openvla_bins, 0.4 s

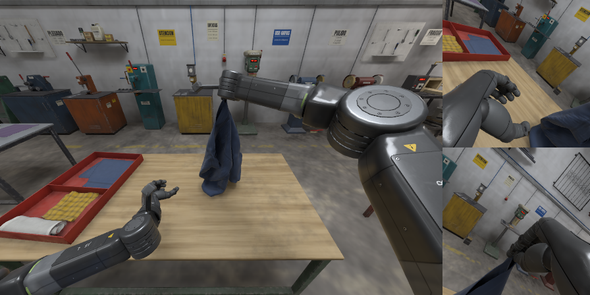R 12 -213 632, -1 30 95, 0 -95 30, 0, tips 11 50 122, 22 48 125, 2 54 128, -13 47 122, -28 49 109. L -197 147 558, 41 -10 91, 89 24 -38, 47, tips 15 -16 124, 21 -78 125, 4 -77 125, -12 -78 122, -28 -80 109. Base. Camera 1496, 0 -84 -54

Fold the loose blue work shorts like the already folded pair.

129 128 128 128 128 128 0 128 128 128 128 128 128 128 128 128 128 128 128 128 128 128 129 128 128 128 128 128 124 128 128 128 128 128 128 128 128 128 128 128 128 128 128 128 128 64 128
